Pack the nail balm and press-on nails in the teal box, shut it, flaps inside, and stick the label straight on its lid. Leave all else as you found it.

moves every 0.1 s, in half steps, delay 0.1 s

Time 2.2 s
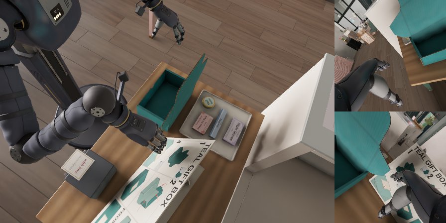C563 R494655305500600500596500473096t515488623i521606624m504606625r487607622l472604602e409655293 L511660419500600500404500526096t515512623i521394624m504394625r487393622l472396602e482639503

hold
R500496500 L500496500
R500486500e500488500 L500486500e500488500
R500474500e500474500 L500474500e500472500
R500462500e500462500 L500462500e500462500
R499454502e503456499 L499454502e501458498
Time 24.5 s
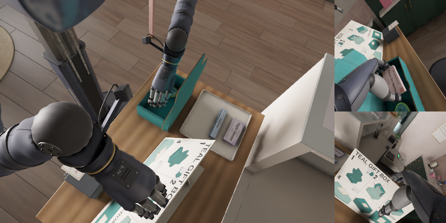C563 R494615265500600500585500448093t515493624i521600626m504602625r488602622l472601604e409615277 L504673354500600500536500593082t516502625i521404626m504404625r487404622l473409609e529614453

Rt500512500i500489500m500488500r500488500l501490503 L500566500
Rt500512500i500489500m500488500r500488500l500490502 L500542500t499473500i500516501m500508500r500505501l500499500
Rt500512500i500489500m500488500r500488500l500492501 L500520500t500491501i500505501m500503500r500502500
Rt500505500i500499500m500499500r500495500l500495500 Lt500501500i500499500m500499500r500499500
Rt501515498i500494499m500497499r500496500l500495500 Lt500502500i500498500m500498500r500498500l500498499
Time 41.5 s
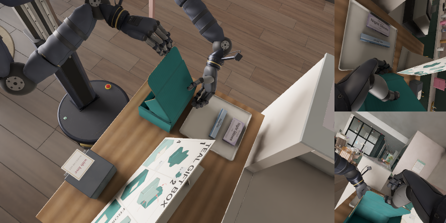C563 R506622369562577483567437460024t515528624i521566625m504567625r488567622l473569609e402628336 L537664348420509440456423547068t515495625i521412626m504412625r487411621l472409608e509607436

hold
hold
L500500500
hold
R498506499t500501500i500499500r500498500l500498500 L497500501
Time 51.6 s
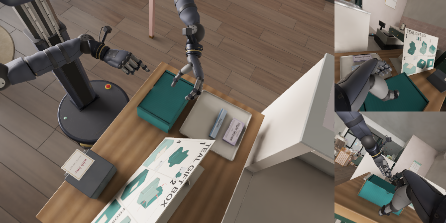C563 R482666375567570477561430463061t515495624i515598625m506544574r490540566l478539560e372640344 L525660354443562446433502574055t515488624i521418626m504418625r487418621l473419610e509608468

R435496413500502504500t500512500i500488500e432470436 L498492517524544459500t500491500i500512500m500512500r500512500l500512500
R436494416497502505500t500512500i500488500e433464439 L500492518524544459500t500491500i500513500m500512500r500512500l500513500
R437494419497504505500t500512500i500488500e433460444 L499494520524544459500t500490500i500507500m500505500r500505500l500505500
R438494417497504505500t500510500i500488500e433456446 L499494520524544459500t500498500i500504500m500502500r500504500l500503500
R437494414500504504500t500509500i500488500e434450449 L496494520524544459500t501492498i499506498m500503499
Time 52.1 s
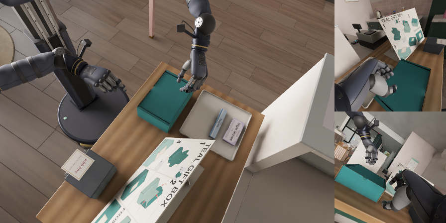C563 R465664352563573475563432462032t515514625i515578625m506544574r490540566l478539560e354632327 L526659360459590485469502595023t515474624i521435626m504435625r487435622l473434609e516597463

R435494413500504504500t500509500i500489500e435444452 L496494520524544459500t500497500i500503500m500503500
R436494416498504504500t500510500i500494500e438438455 L494494520522542462500t501491498i499506498m500502499l500501500
R436494416497502505500t500500499 L495496518520536467500t501483494i500509497m501504498
R436494416497502505500t501509498i502489497m500500499r500501499l501500499 L497498514515524476500t500498500i500501500m500501500
R436496416498504504500t500503500i500498500m500500501r500501500l501500500 L498500508509514487500t499506502i500495502m500499501
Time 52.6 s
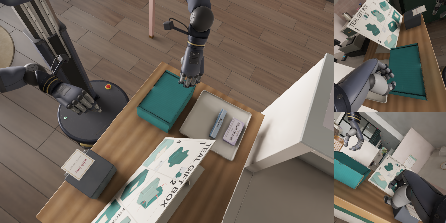C563 R447663329559576472565435461013t515527625i515565626m506544574r490540566l478539560e336616314 L526658366494599515505486599007t516462622i521443624m504438624r487437622l473435609e519590459

R438494417498504504500t501510498i501491497m500500499r500500499l500500499 L501498503504506493500i500493502
R438494417500502504500t501519494i502483494m500500497r500500497l500500497e456426476 L499500502
R437494414500502504500t500502500i500498500m500500501r500500501l500499500e459424478 L499500502500500500500
R437494414498504504500t500505499i500496499m500500499r500500499l500500499
R442494422498504504500t499491503i498512503m500500502r500500502l500500502
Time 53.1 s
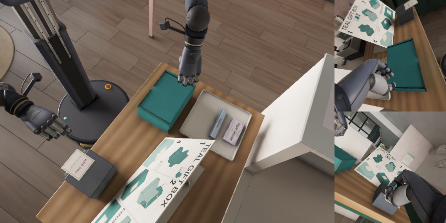C563 R430661306556578470567437460000t516539621i517551622m506543572r490540564l479539558e323596307 L526658367502598519510481598015t515468624i521438625m504438625r487437622l473435609e520589458

R449496434500502504500m500500501
R462498452
R478498473499502502500
R490498488
R497500496
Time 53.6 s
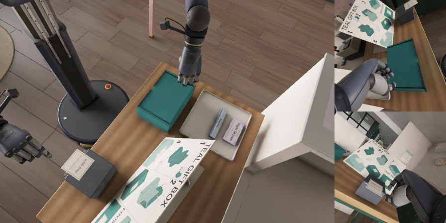C563 R418660290553579469567439459007t515531624i515563625m506544574r490540566l479539560e317585306 L526658367502598519510481598015t515468624i521438625m504438625r487437622l473435609e520589458

hold
hold
R500504500497500496500
R499524497484500478500
R500548496473500456500t500501500
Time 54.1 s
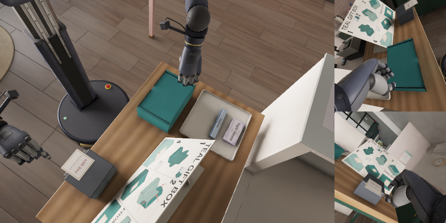C563 R418661289555577466565436460008t515530624i515563625m506544574r490540566l479539560e317585306 L526658368502598519510481598015t515468624i521438625m504438625r487437622l473435609e520589458

R503560499469500447500t501506499i501496499m500500499r500500499l500500499e548614528
R505558498469500447500t500501500i500501500m499500500r500500501l501500500
R514546494476498460500i500500501m500500501
R524532490484498475500m500500501r500500501
R526514485492502489500
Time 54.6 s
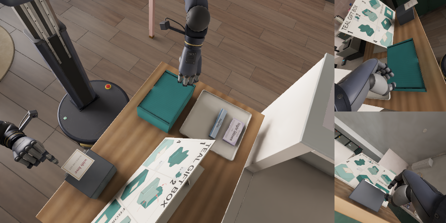C563 R421673288580538453533407481006t515532624i516563626m506544575r490540566l479539560e329611314 L526658367502598519510481598015t515468624i521438625m504438625r487437622l473435609e520589458

R525506486497502496500t500499500
R522500484
R518500487t500505500i500494500
R511500492
Rt500505500i501493500
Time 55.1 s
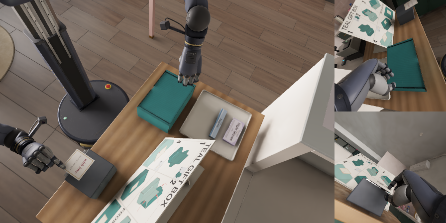C563 R427674284581534452529406483003t515533624i515560626m506544575r490540566l479539560e336617315 L526658367502598519510481598015t515468624i521438625m504438625r487437622l473435609e520589458

Rt500505500i501493499
Rt500505500i501494499
hold
Rt500504500i500499500
Rt500505498i501494498m500500499r500500499
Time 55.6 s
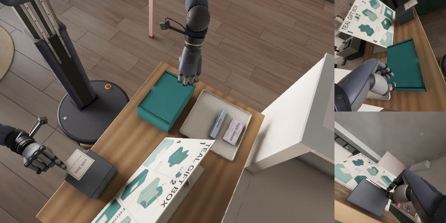C563 R427674284581534452529406483000t515539625i516553626m506544575r490540566l479539560e336617315 L526658368502598519510481598015t515468624i521438625m504438625r487437622l473435609e520589458

Rt501510496i502488495m500500497r500500497l500500498
Rt501513494i503484493l500500497
R500500500m500500497r500500497
R500494500m500500497r500500497l501500497
R503490499i502486494m500500497
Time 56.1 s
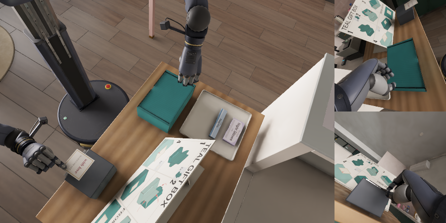C563 R427674284581534451529406483000t515541624i518552625m506544571r491540563l479539556e336617315 L526658367502598519510481598015t515468624i521438625m504438625r487437622l473435609e520589458

R504486497m500500497r500500497l500500498
R505482498t501512496i502486494m500500497r499500497l500500498
R508482498
R510482498m500500497r500501497l500501498
R510480498
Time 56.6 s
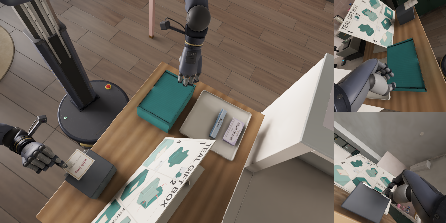C563 R429670283580534452530406482000t516541624i520551625m506544567r490540559l479539554e335615314 L526658368502598519510481598015t515468624i521438625m504438625r487437622l473435609e520589458

R509474496i499486494m500500497r500501498l500501498
R509462496
R507452495t502516494i498489495m500501498r499501499l500501499
R506444497
R503440499t504520493i500494497r500502499
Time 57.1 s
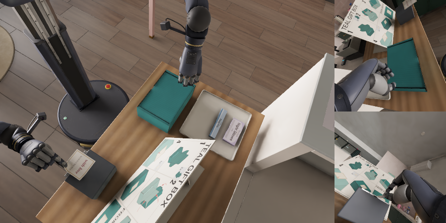C563 R431664283580536452531407482000t514533626i517547624m506544563r490541557l478541551e333612312 L527658367502598519510481598015t515468624i521438625m504438625r487437622l473435609e520589458

R497450501i501496499
R495468504t506528491
Rt504514496i500501501
Rt504508497i500495498m500500502r500500502l500500501
R508502502i501491496m500500503l500500502
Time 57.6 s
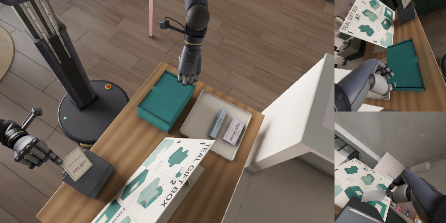C563 R431656284580534451529406483000t515542624i517552626m506545563r490543556l478541551e329607310 L526658368502598519510481598015t515468624i521438625m504438625r487437622l473435609e520589458

R532488526506502497500t503507498i501489496
R557470555512502495500t504510497m500500501
R572466570512502495500t504511496i502489496m500500499l501500500
R575472572512502495500t504513495i502487495r500500499l501500499e536538513
R577480573514504494500e545546517
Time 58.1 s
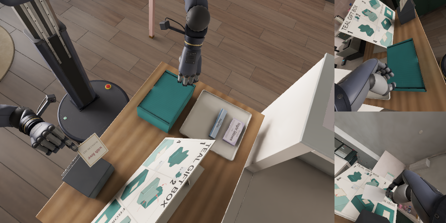C563 R444651295581535453526407475000t515541624i517551625m506545565r490543558l478541553e333611312 L526658368502598519510481598015t515468624i521438625m504438625r487437622l473435609e520589458

R578488571514504494500t504514495m500500498r499500498l500500498e553552524
R578494571513502493500
R577498573513502493500
R576500574514502494500
R578500575514502494500
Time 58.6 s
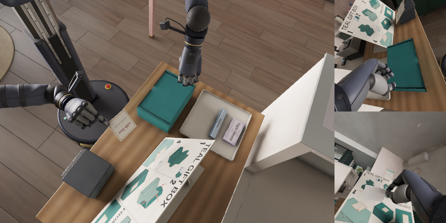C563 R467648317582536455519410461000t515541624i517551626m506545563r490542556l478541551e351628322 L526658367502598519510481598015t515468624i521438625m504438625r487437622l473435609e520589458

R577500573512504495500e577542550
R577500573512504495500e581536552
R577506573512502495500e582530559
R577512573512502495500e581526566
R575522572512502495500e581518568
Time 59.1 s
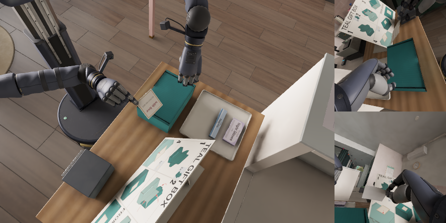C563 R486650334582537457514414452000t515541624i517551626m506545563r490542556l478541551e368637334 L526658367502598519510481598015t515468624i521438625m504438625r487437622l473435609e520589458

R571532567511502497500t504513495i503486494r500501500e581510568
R562534558508502498500
R550532547505500498500
R530522532505500498500
R514510516
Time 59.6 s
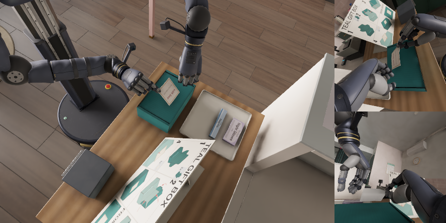C563 R503658350583538458510417445000t517541624i520551625m506545563r490543556l478541551e389639351 L526658368502598519510481598015t515468624i521438625m504438625r487437622l473435609e520589458

R504504505
R500502500
hold
hold
R497508494498496499500 L493506487
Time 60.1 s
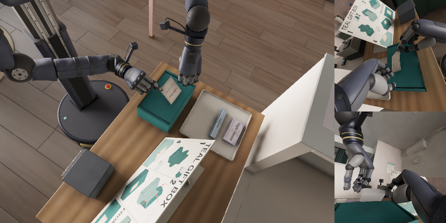C563 R504658352583538459510418444000t517541624i520551625m506545563r490543556l478541551e391639354 L526658367502598519510481598015t515468624i521438625m504438625r487437622l473435609e520589458

R495516488498494499500 L485512474
R495518488 L479514466
R497514494502498501500 L478514465
R496516500504498505500t503513495i499485493 L476512464
R493516505508498511500 L471510464
